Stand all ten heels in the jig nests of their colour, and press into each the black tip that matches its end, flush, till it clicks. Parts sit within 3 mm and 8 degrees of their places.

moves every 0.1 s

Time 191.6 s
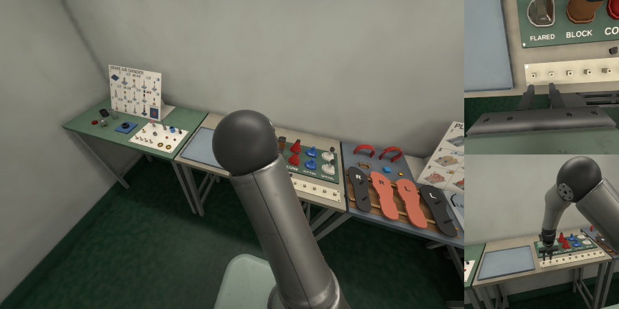C548 R524663368502599514594503465030e504545294

R462504504484507502500
R475506502489506502500
R487504500
hold
R500500500500500500500
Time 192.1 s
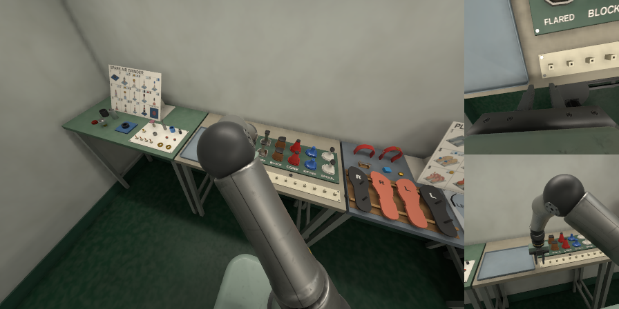C548 R515665369500600500591500458030e497553298

hold
hold
R516501499506502496500
R533502498512504491500
R547502495518506487500
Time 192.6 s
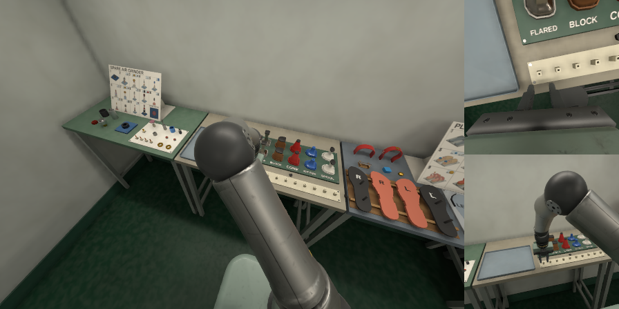C548 R525665369510599512589497454030e496551295

R558502495523507484500
R564501494526508483500
R566501494527508484500
R564501493526508484500
R560501493525508485500
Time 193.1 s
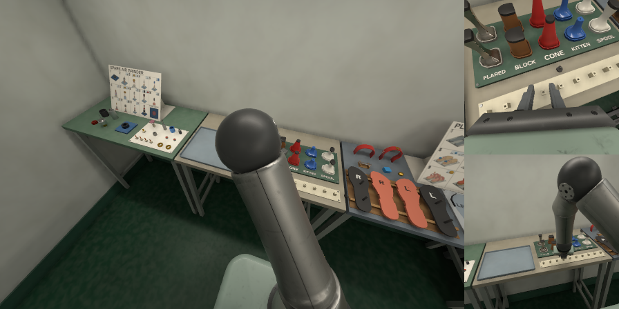C548 R559666365542575551579496439030e505545295

R545503495521505488500
R530505497516503491500
R515504498509502495500
hold
R501500500
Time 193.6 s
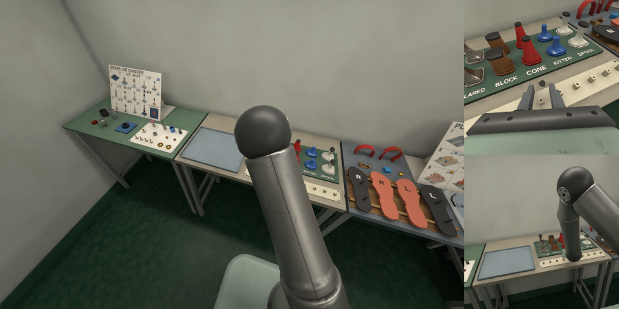C548 R570668363552559562576500435030e513550305

hold
R499500501
R492499509498505505500
R483499517496510511500
R480498519496511511500
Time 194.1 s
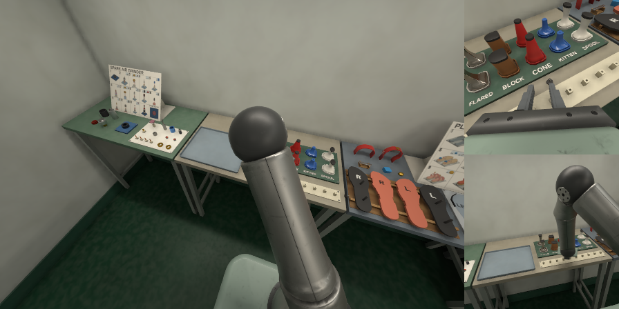C548 R566667368552566554569505428030e510549302

R483498515497509509500
R485500513497508508500
R488502511496508508500
R485500514497507508500e433549488
R481496517498507509500e440556489
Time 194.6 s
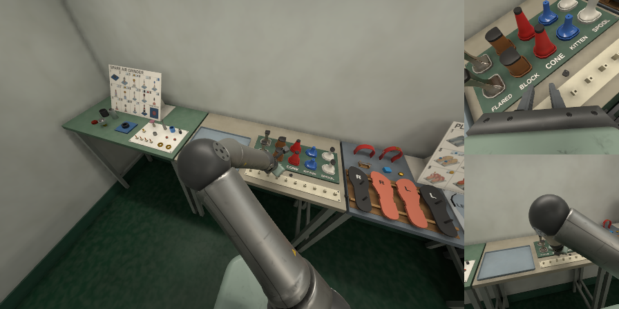C548 R557667376547577543557511418030e486562298

R477495521496512512500e455558496
R469496528494517515500e477549507
R464497532491521516500e497538519
R462495534490525516500e513529530
R460496535489527516500e526522537
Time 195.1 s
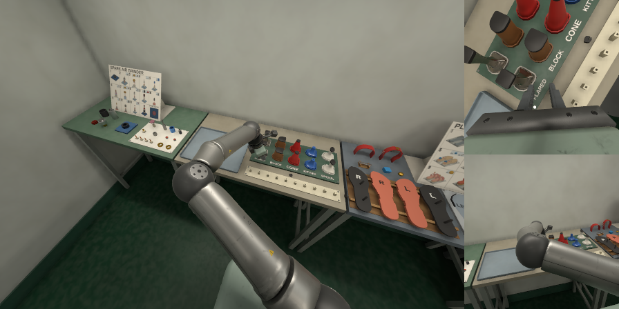C548 R538664393535593516519509402030e476587304

R461498535488526515500e538520543
R467500531489523513500e543518541
R475504522491519509500e540517534
R484504513494513506500e529513522
R493503506498506504500
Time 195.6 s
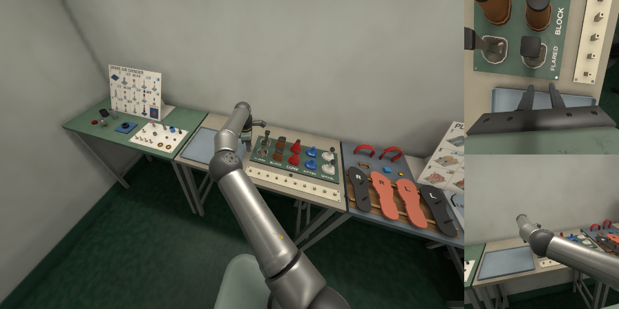C548 R525665405520597490484493401030e495598322

hold
hold
R500500501
R503500498501497501497
R511500492504490500500
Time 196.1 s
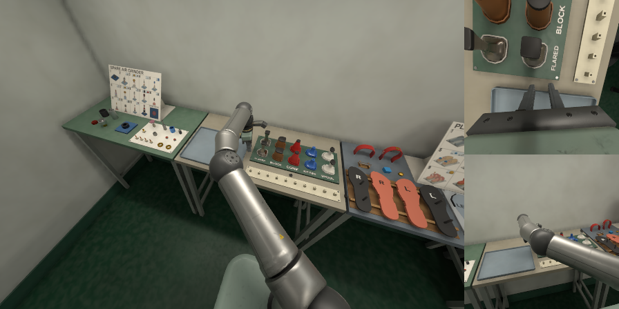C548 R526666404518598492488495401027e495597322

R518500486507483499500
R524500480509477499500
R529501477510473499500e479470473
R530500475511472498500
R529501474511472497500
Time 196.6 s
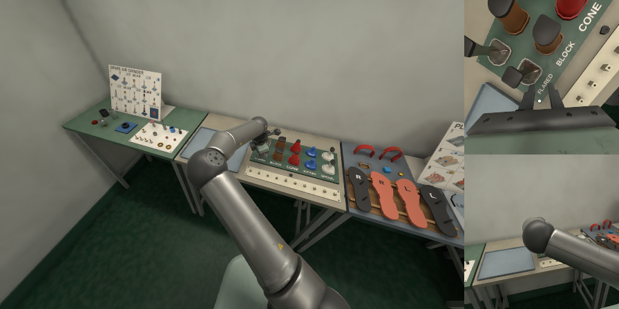C548 R540666393518596520534513407027e485582309

R530500474511472496500
R528500476510474495500
R524500480509478494500
R521500483508482494500
R519500483507483493500e527473496
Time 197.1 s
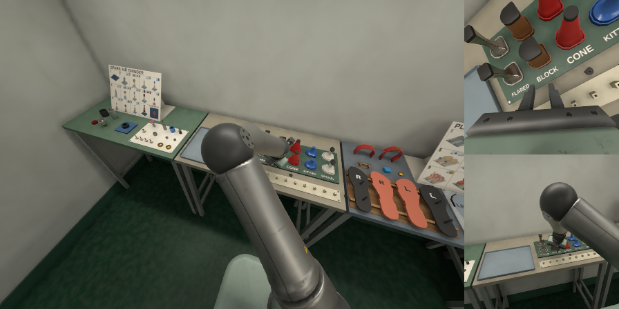C548 R553666381513589544570523433027e497558303

R520500482507483492500e506492497
R520500482508483492500e484514501
R520500483509482491500e477525505
R524499481512480488500e483528511
R527500478513477486500e490534519
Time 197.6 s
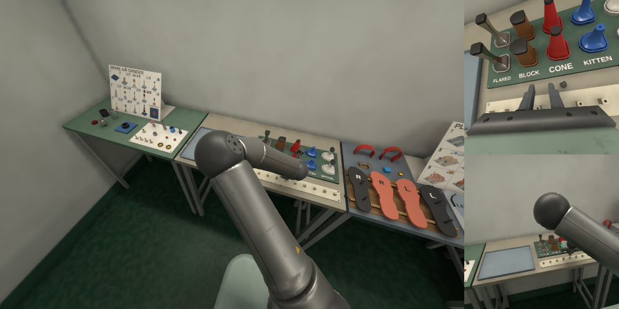C548 R565666370510577563592516465027e493564305

R528501478514477486500
R524502480513480487500
R517504485510484489500
R510505491506490493500
R504503496503495497500
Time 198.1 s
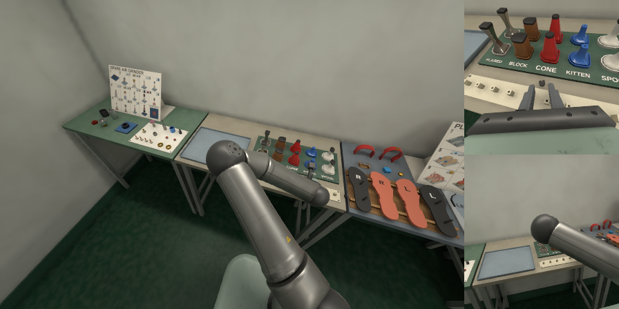C548 R575668361504563577600500495027e495582317

hold
R500500500500500500500
hold
R500503503
R499508510
R500512515
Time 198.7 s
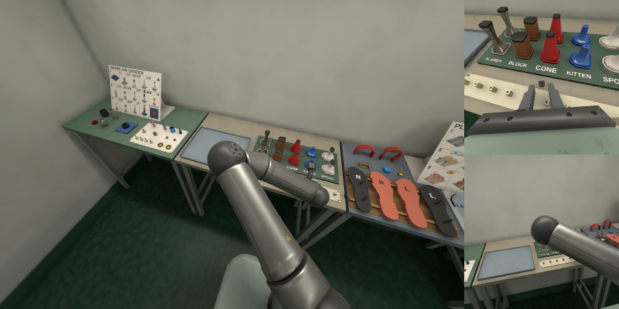C548 R575669363503563578600500496027e496585319

R501511515
R501510513500501500500
R500509511
R500506508
R500503504
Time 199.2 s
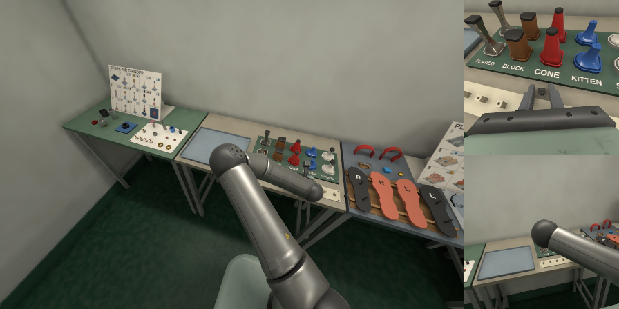C548 R575674370504563578600500495027e497589321

R500501501500500500473
R500500500
hold
hold
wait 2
R500495500
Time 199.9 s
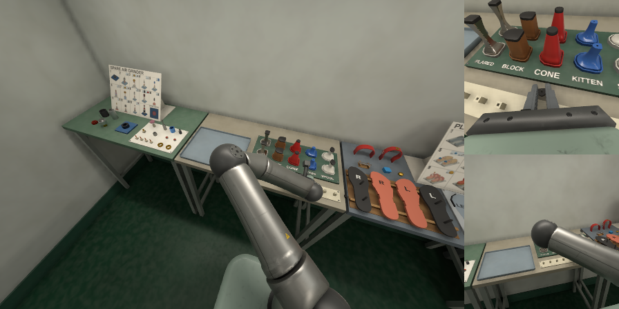C548 R575675370504563578600500495014e497589321

R498490500499499499500
R489491503497496492500
R479496507494492484500
R470498511492489478500
R466497512490487474500
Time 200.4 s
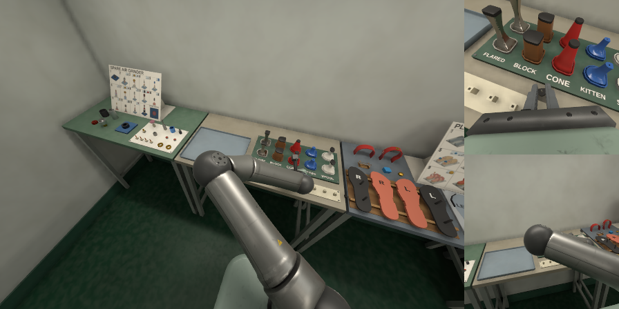C548 R567671373509568573598479507014e484589312

R464496512489486473500
R465496513490486473500
R465496513490486473500
R464496513489485473500
R464496513488485474500
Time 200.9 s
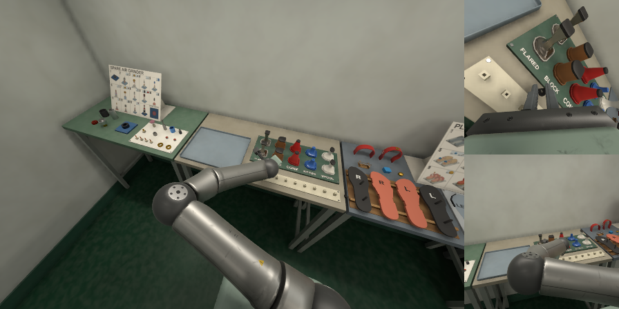C548 R547669381527573562569440541014e464594292

R465497513487486475500
R464496513485486475500e491501483
R463495513484485476500e488518484
R464495513483485477500e487534487
R465495512482485477500e490538491
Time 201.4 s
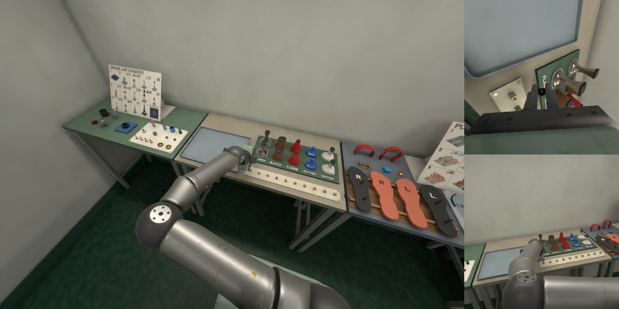C548 R527666388545573551522435573014e458601282

R466496512481486477500e494536495
R466496511481486477500
R467498512481486478500
R468500512480486479500e505522511
R469502512480486479500
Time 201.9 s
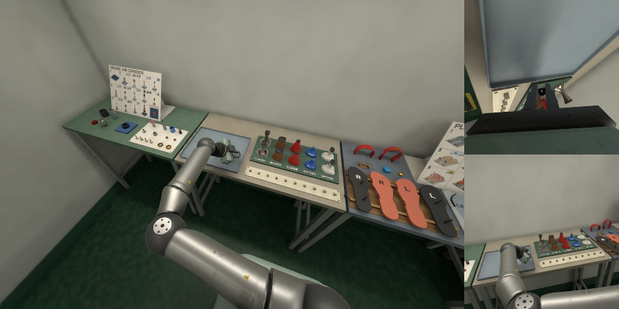C548 R508665395563567539478467592014e457617283

R470505511481487480500
R478507509485490485500
R486509506489493489500
R493506502494496495500
R498502501498499499500
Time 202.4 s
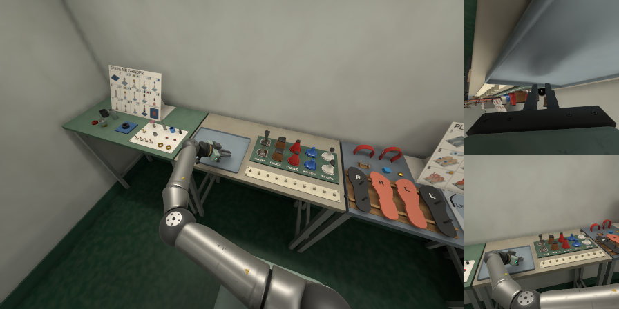C548 R497669399573559534458500591014e461623289

hold
hold
R497506498
R495511497
R494512498
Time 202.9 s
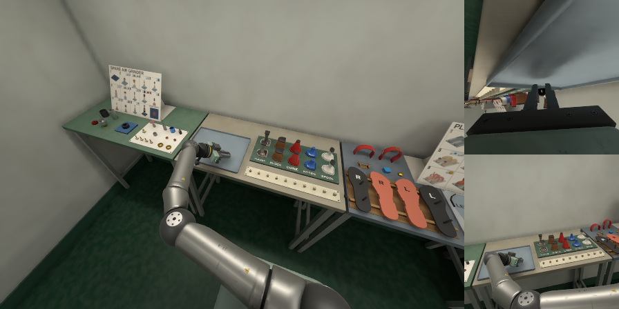C548 R496671399573559534458500591014e461624289

R493511498e500508497
R490507496e499508496
R487502493500500500514
R485500492
R484500493
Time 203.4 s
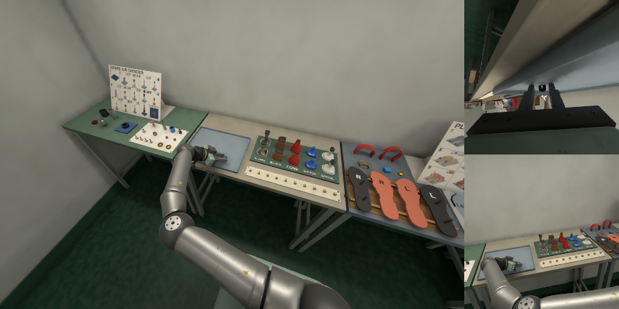C548 R490673396573559534458500591028e460626287

R484500493
R485499492
R486495493
R486491494
R488490494
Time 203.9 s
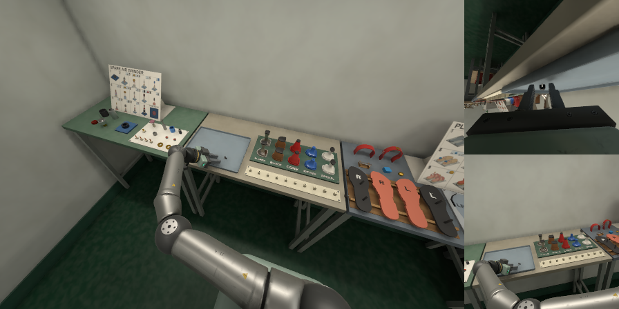C548 R482671392573559534458500591028e458624285

R489491495
R494495497
hold
hold
R504499502497500506500
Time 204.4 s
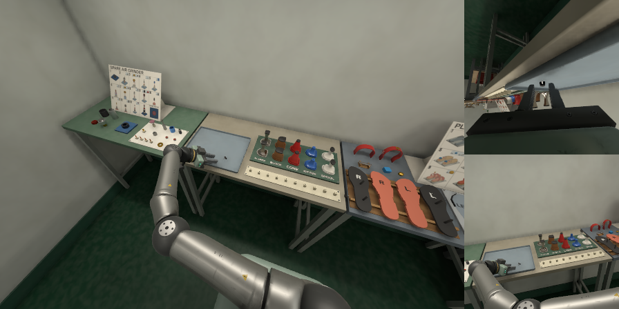C548 R479669391573559534458500591028e458623284

R509498504494500513500e502478506
R513497506491500519500
R514496507489500524500
R515495507488500526500
R515493507487500526500
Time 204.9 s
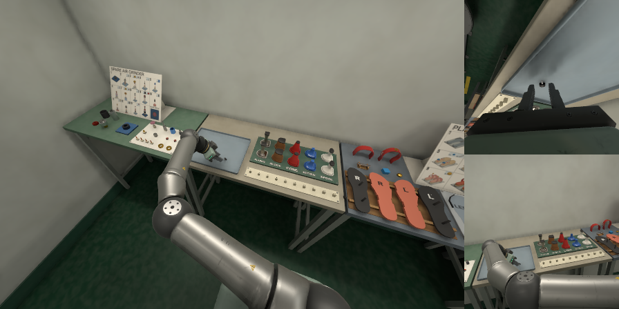C548 R486669394546586522458499591028e462605292

R515493507487500526500e533459533
R515493507487501527500e538468534
R513495506488501526500
R510497506489501524500
R507502504491500519500
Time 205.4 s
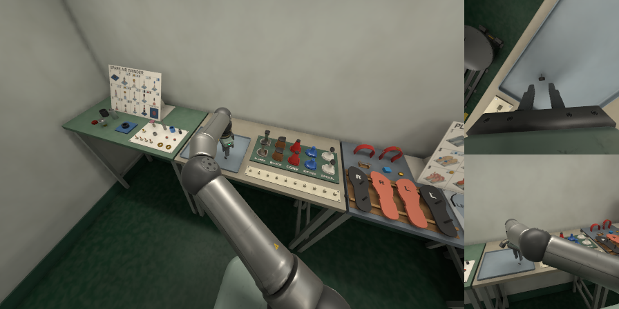C548 R493664397499600500459500591028e483586310

R505504503494500514500
R502503501497500507500
R501501500499500502500
hold
hold
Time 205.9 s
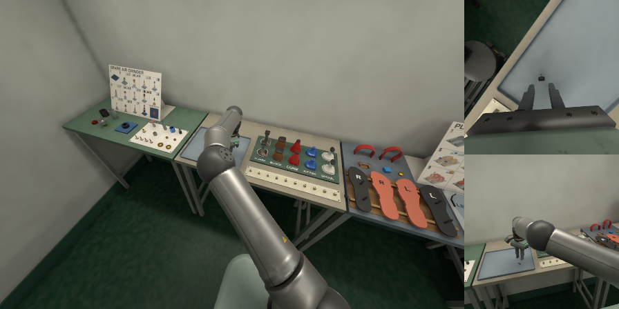C548 R494665398486599494459500591028e489585315

R499508500
R498515499
R498516499
R498513499
R498512500
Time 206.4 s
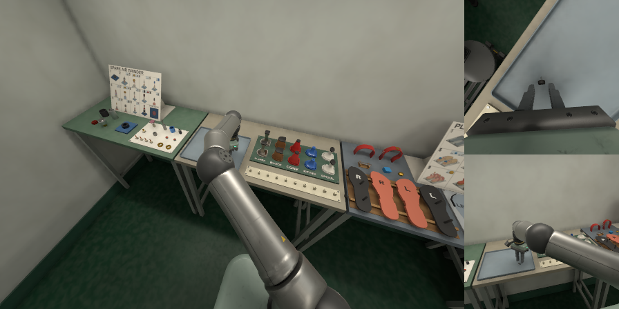C548 R494672398486599494459500591028e489588315

R499510500e497509501
R499506500e497507500
R499502499500500500472
hold
hold
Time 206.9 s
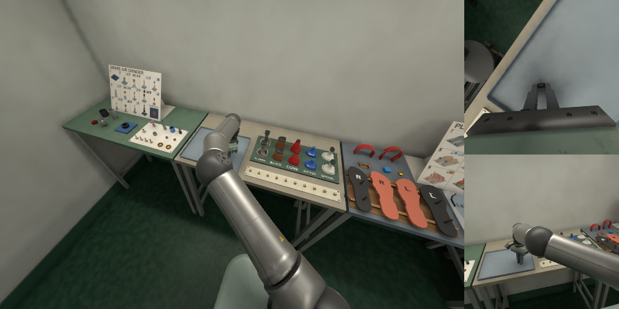C548 R493675397486599494459500591014e488590315

hold
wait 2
R500495500
R503489500500501499500
R517488498499503495500
R534490496498506491500
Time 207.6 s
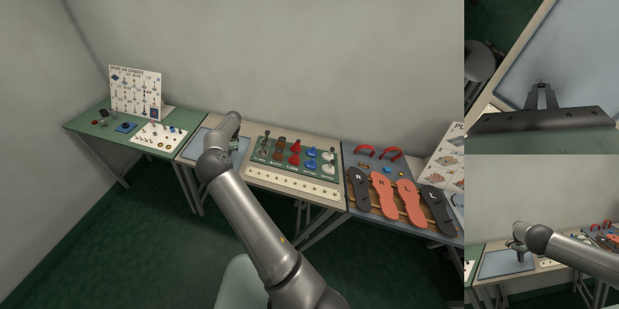C548 R496671397489599494461502592014e488588315

R549489495498509488500e501498500
R559486493498511485500e500501501
R563485492497511483500e502502502
R564484492497512483500e504504504
R564484492498512483500e505507506
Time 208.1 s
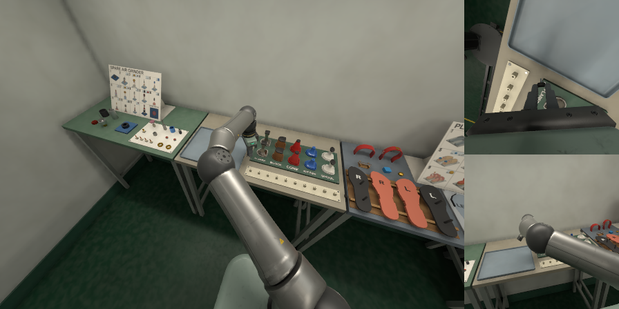C548 R528663393515598489483514598014e489588316

R563484491498511483500e506508507
R563483492499511483500e507509508
R563483493500511483500e508512509
R563483493501510482500e508514509
R563483492502509482500e508515509
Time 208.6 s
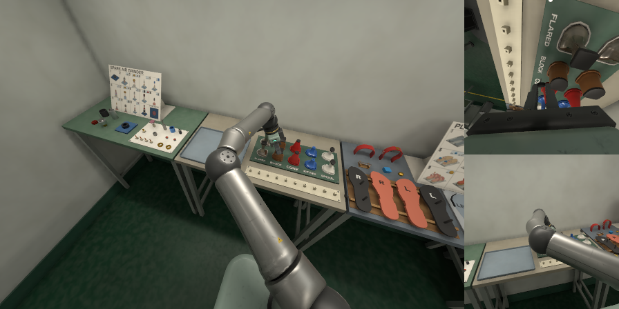C548 R563654388542589481509516598014e494593320

R563483492503509482500
R563484492503510482500
R561485492503510482500e516520513
R558487493503509482500e517524513
R545494495502507486500e515522510
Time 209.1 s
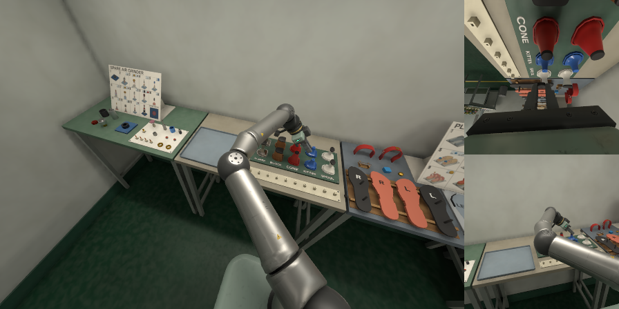C548 R597645383565572476531504595014e502603327

R531499496501505490500
R515501498501502494500
hold
hold
hold
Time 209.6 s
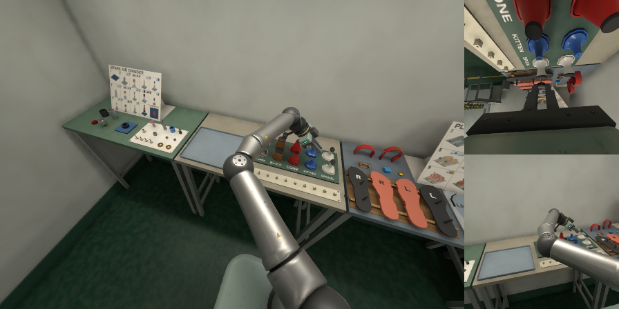C548 R605645382571565474535500594014e505608328

hold
R500511499
R500521499501501500500
R500525500
R500523500
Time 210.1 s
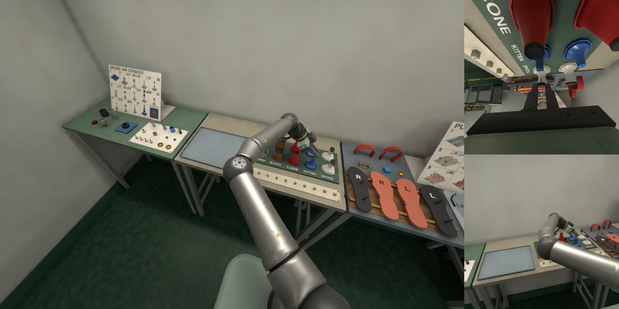C548 R605654382571565473536499593014e505611329

R500517500e500513501
R500511500
R500508500
R500507500
hold
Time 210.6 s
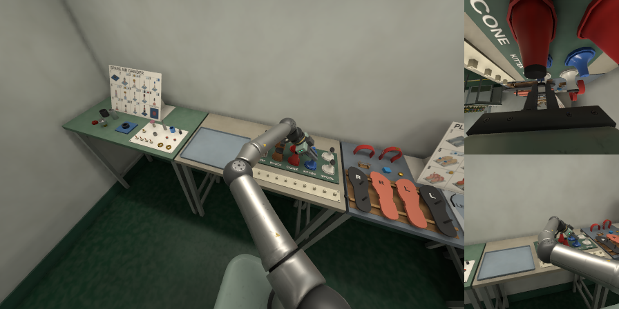C548 R605659382571565474536499593014e505615329

R500505500500501501500
hold
R500503500
R500504500
R500506500
R500508500
R500508500
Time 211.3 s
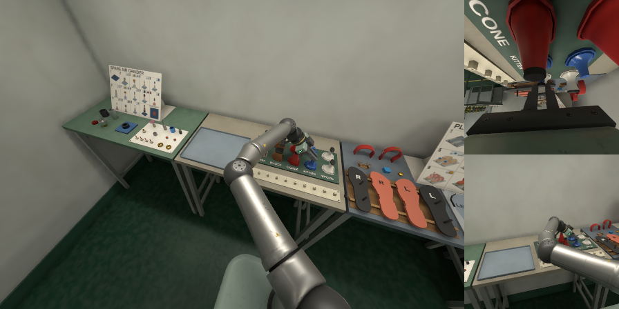C548 R605659382571565473537499593014e505616329

hold
hold
R500508500500500501512
hold
hold
hold
